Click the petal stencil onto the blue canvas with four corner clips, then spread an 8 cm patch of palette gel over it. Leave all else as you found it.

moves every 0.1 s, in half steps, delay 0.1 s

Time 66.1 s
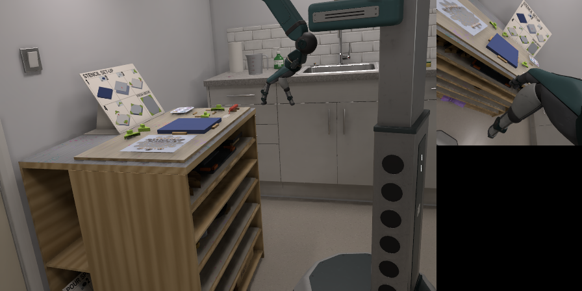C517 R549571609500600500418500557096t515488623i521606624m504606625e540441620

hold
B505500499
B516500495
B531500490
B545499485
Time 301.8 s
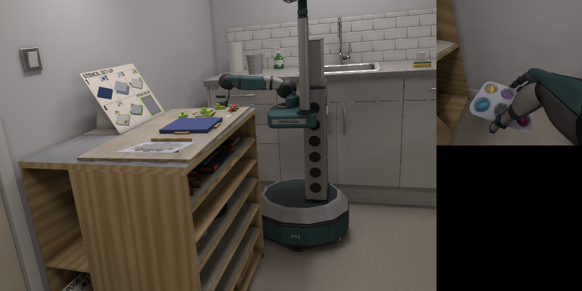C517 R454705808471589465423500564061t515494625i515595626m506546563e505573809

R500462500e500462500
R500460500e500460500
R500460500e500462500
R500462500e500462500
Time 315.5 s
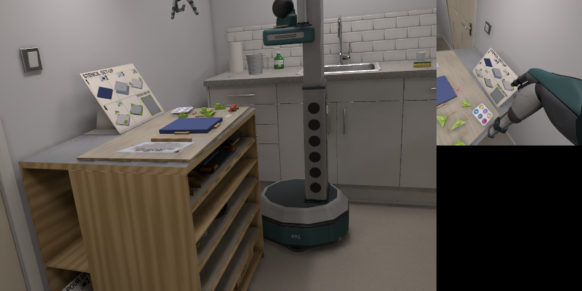C517 R460480733509597476400508494071t515488623i515605624m506543574e561399784

B498500496
B495500489
B492500481
B490500474
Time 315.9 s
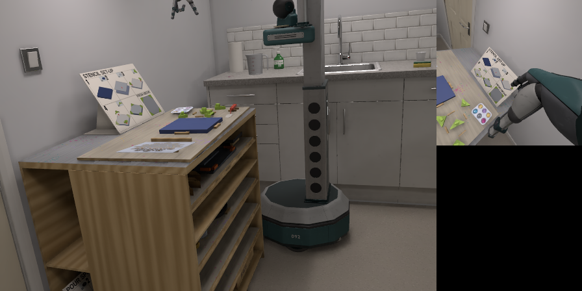C517 R460480736509597476400508496071t515488623i515605624m506543574e562399785

R500498502 B487500468
B484501461
B481501454
B479501449
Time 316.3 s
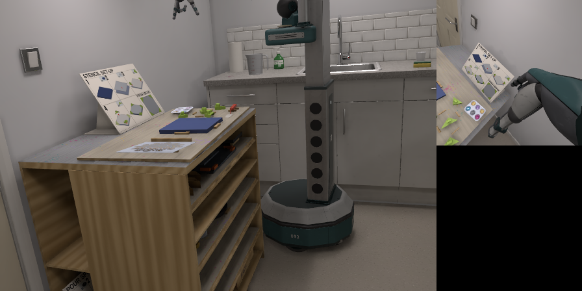C517 R461479749506597475400508506071t515488623i515605624m506543574e567399786

R500500502 B477501444
R500500502 B474502438
B472502432
B470502429
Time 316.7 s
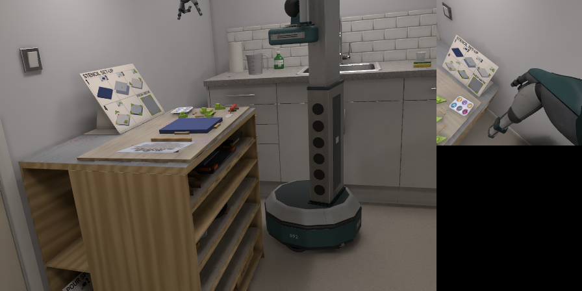C517 R465480770502597475403508523071t515488623i515605624m506543574e575399789

R502498502500500500500 B469502426
R500500502 B468502422
B467503418
B465503415
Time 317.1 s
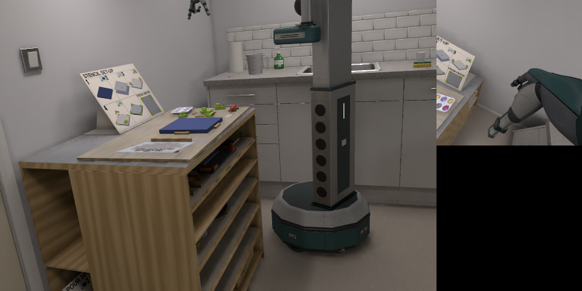C517 R476479795496597475411508544071t515488623i515605624m506543574e587399789

B464503415
B464503415
B464503414
B464503413
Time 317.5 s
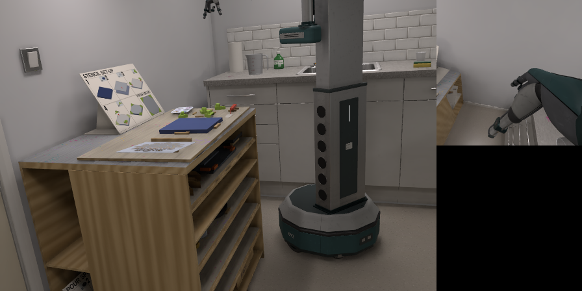C517 R495479820490597477424508565071t515488623i515605624m506543574e601399787

B465503413
B465503415
B466503417
B467503419
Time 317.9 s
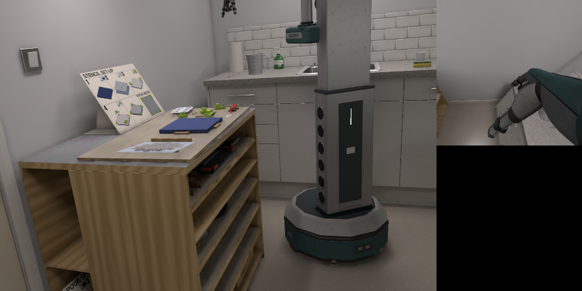C517 R519479840485597480443508582071t515488623i515605624m506543574e614399781

B468503423
B469503427
B471503431
B473502436
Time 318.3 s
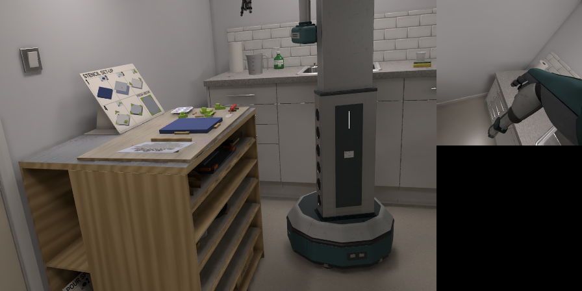C517 R545479852480597484464508593071t515488623i515605624m506543574e624399773

B475502441
R498500500 B477502445
B479502450
B482502457
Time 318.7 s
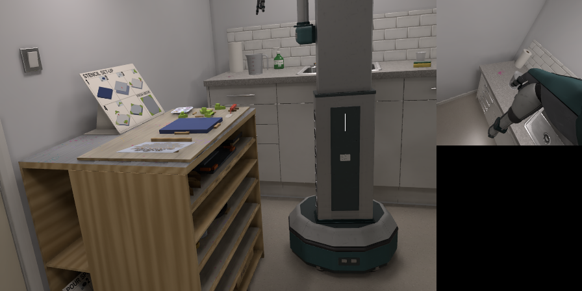C517 R566479857478597488480508598071t515488623i515605624m506543574e630399765

B485501463
B488501470
R500500500 B491501476
B493501481
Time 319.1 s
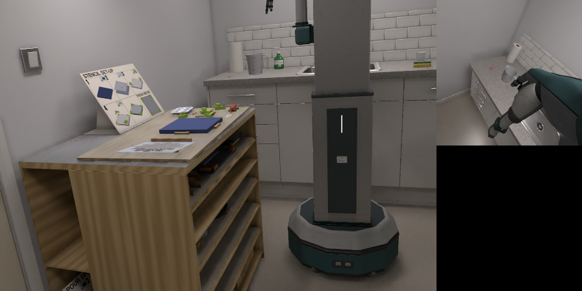C517 R578479858477597490490508599071t515488623i515605624m506543574e633399760

R500500500 B496501488
R498500500 B497501495
B494501498
B486501499
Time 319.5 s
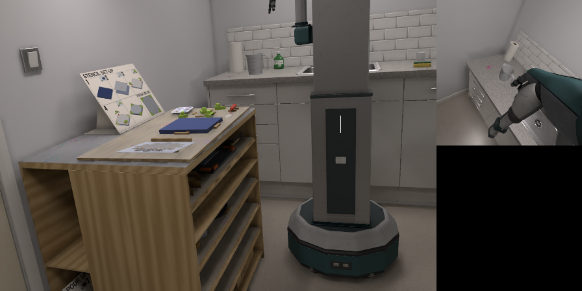C517 R581479858476597491492508599071t515488623i515605624m506543574e633399758

B476501501
B466501505
B458500507
B451500508
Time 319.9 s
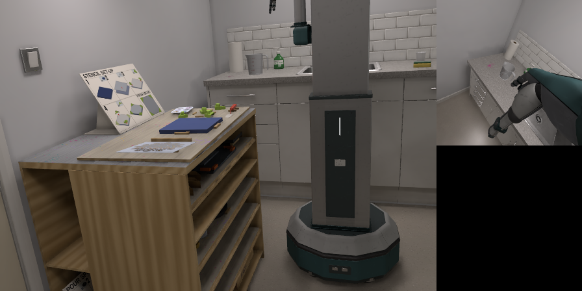C517 R580479848476597491494508600071t515488623i515605624m506543574e631399749

B444500508
B438499507
B434499508
B431499506
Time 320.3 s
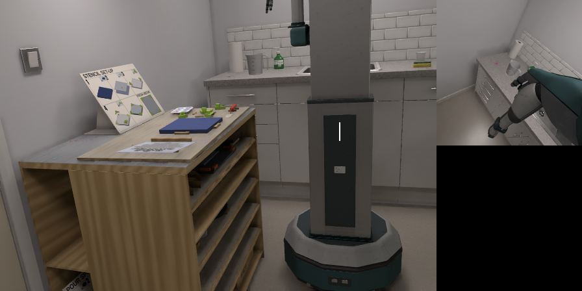C517 R572479825476597491493508599071t515488623i515605624m506543574e624399728

B428499504
R502500500 B427498504
B428498503
B429498501
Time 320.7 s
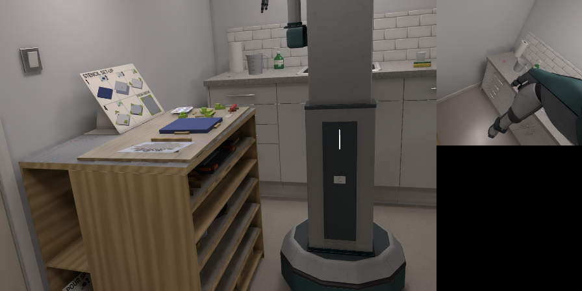C517 R562479796476597491493508599071t515488623i515605624m506543574e615399699

B432499499
B436499499
B441499499
B446499499
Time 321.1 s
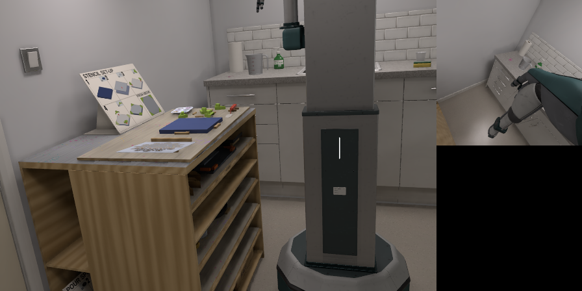C517 R553479769476597491493508599071t515488623i515605624m506543574e606399672

B453499498
B462499498
B470499498
B479499498
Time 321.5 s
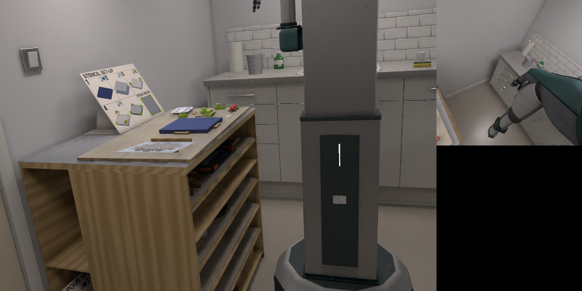C517 R547479751477597491492508599071t515488623i515605624m506543574e600399652

B488499498
B496499500
B500499507
B501499519
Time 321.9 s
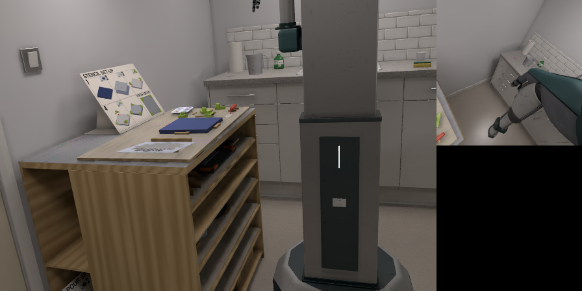C517 R547479747476597491493508599071t515488623i515605624m506543574e599399647

B500499531
R497498496 B500499540
R498500498 B500499548
R500500500 B500499557
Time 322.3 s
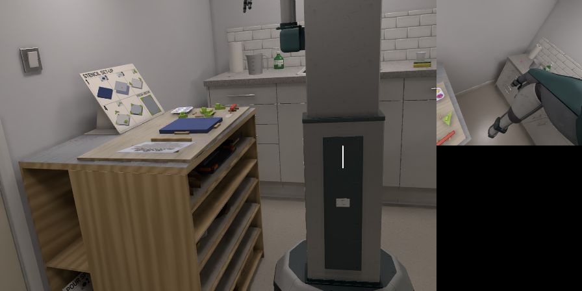C517 R534479741477597489484508598071t515488623i515605624m506543574e596399646

B500499564
B501499571
R500500498 B501499575
R500500500 B500499580
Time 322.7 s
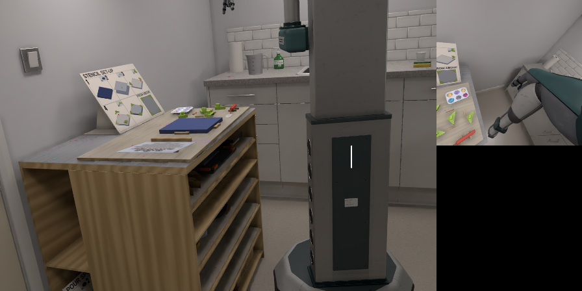C517 R509479724480597484465508593071t515488623i515605624m506543574e589399643

B500499582
B500499583
B501499583
B501499582
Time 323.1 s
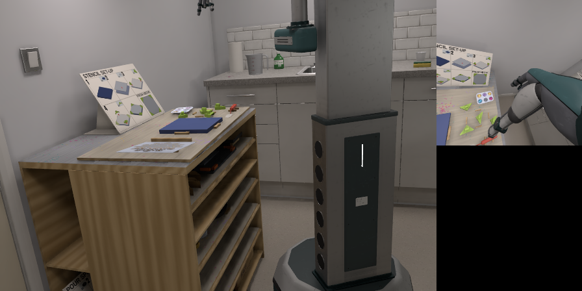C517 R483479697484597480444508582071t515488623i515605624m506543574e580399638

R500500500 B501499579
B500499575
B500499570
B501499563
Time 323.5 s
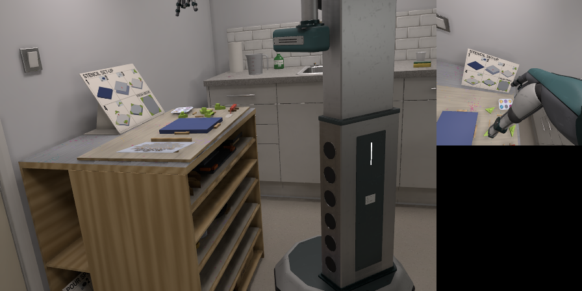C517 R466479667489597477427508567071t515488623i515605624m506543574e573399631

R500500502 B501499555
R501500504500500500500 B501499548
B501499539
B501499529
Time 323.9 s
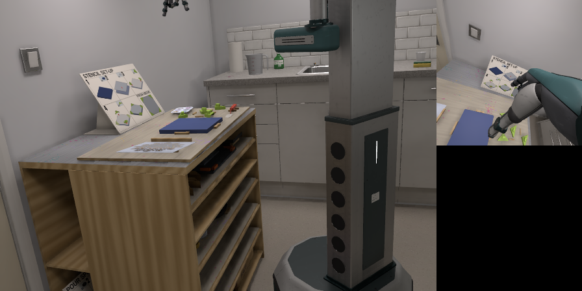C517 R458479645493597476417508555071t515488623i515605624m506543574e570399625

R500500502 B500499519
B500499509
R500500502
hold
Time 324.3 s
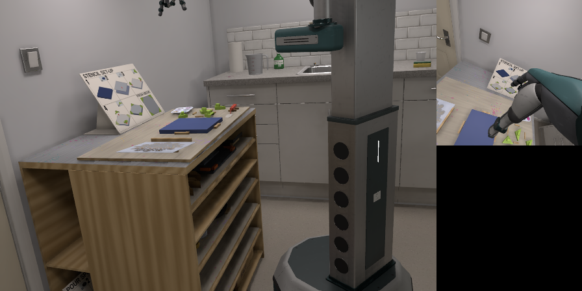C517 R456479638494597475414508551071t515488623i515605624m506543574e568399623

hold
hold
hold
R484526468511474494500t500510501i500490501 B500500500
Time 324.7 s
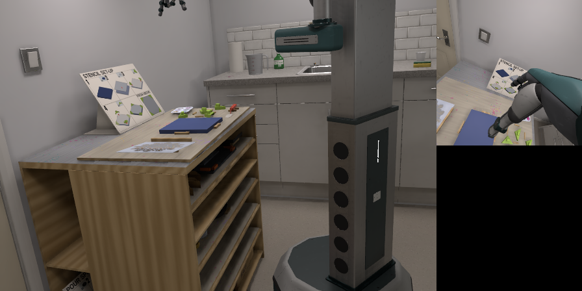C517 R456479638494597475414508551071t515488623i515605624m506543574e568399623

R466552437524448487500t500511501i500489501
R456568421528436485500t500514501i500486501
R460572420526438487500t500512500i500487500
R471574424524442489500t500511500i500487500
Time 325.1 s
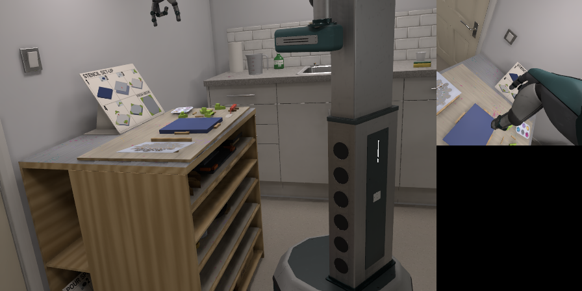C517 R450490627509599492403511520051t515501625i515592625m506543574e559403622

R476576427523444492500t500512500i500488500
R476580427521446492500t500512500i500488500
R478584429519448492500t500510500i500488500
R481586432517452493500t500509500i500490500
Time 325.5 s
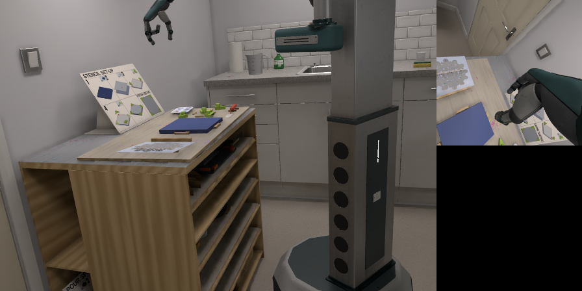C517 R445507613516598513403518482029t515515625i515576625m506543574e546411617

R485586434517452495500t500509500i500495500
R488588435515454495500t500501500i500497500
R488588437515456495500t501511498i501486497m500500498
R491590441513458495500t500503499i500496499m500501500
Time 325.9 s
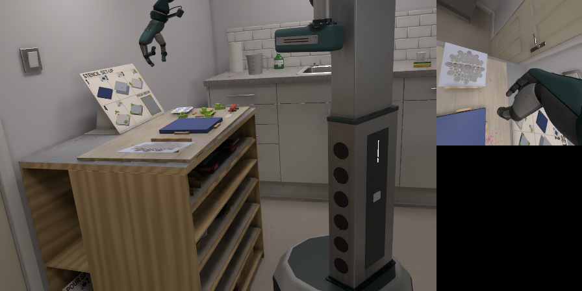C517 R442525600513595530416527453018t515523625i515569625m506543574e534422611

R493590442514458497500t501512497i501490497m500500498
R493592444512460498500t500498501i499507502m500500501
R495592444512460498500m500500501
R496594446512462498500i499507502
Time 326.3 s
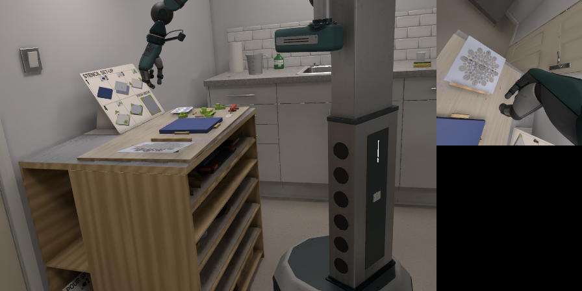C517 R439544589505591542435535433008t515530623i515563625m506543573e526435604

R496594448512462498500
R498594449510462498500
R500594449510464498500
R500594449510464498500
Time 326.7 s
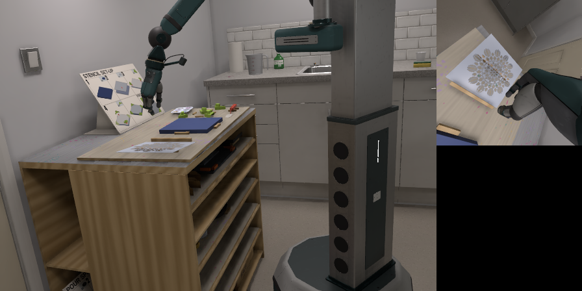C517 R438564579494587549456542421014t515526625i515567626m506544574e519450597

R502588455510466498500
R501556471506480499500
hold
R502500498
